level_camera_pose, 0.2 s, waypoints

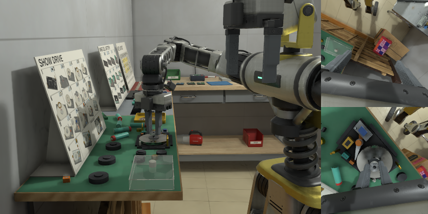R -26 297 981, 0 100 0, 85 0 -52, 22. L 153 64 557, 0 100 0, 27 0 -96, 110. Base. Camera 1348, 0 22 98, 100 2 0
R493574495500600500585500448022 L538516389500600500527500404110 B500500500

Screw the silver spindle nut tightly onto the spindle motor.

R493575495500600500586500449014
